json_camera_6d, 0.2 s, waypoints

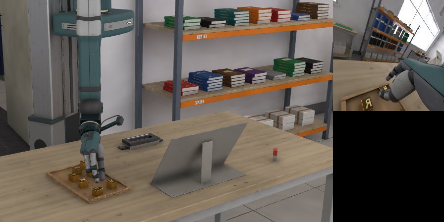R -193 190 1508, 25 97 -2, -21 3 -98, 18, tips 15 24 124, 15 70 126, 7 43 74. Base. Camera 676, 2 -96 -29
{"arm": {"position": [-0.193, 0.190, 1.508], "rotation": [0.945, -0.251, -0.208, -0.207, 0.031, -0.978], "gripper": 0.018, "thumb": [0.015, 0.024, 0.124], "index": [0.015, 0.070, 0.126], "middle": [0.007, 0.043, 0.074]}, "base": [0.000, 0.000, 0.000]}

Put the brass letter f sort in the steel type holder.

{"arm": {"position": [-0.192, 0.190, 1.510], "rotation": [0.772, -0.427, -0.472, -0.463, 0.131, -0.876], "gripper": 0.018, "thumb": [0.015, 0.023, 0.124], "index": [0.015, 0.069, 0.126], "middle": [0.007, 0.043, 0.074]}, "base": [0.000, 0.000, 0.000]}
